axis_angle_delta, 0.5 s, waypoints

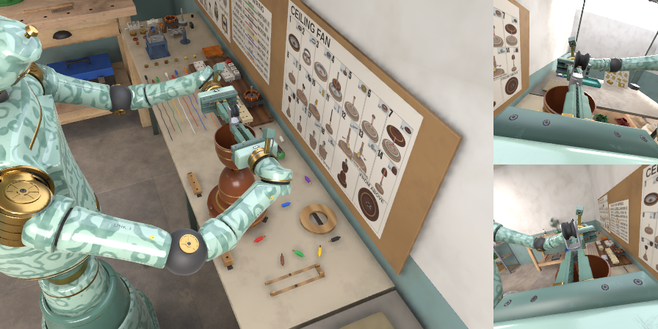R 556 -30 372, -7 100 2, 100 7 -1, 10. L 553 36 365, 0 -100 1, -100 0 0, 2. Base. Camera 250 -867 1103, 26 67 -70, 93 -37 -1

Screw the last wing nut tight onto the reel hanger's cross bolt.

right position: 0.1 -0.1 -0.1; rotation: -0.72 -0.29 0.63 0.3; gripper: 0.0
left position: 0.1 0.3 -0.1; rotation: 0.51 -0.66 -0.55 0.9; gripper: 0.0
base: 0.0 0.0 0.0
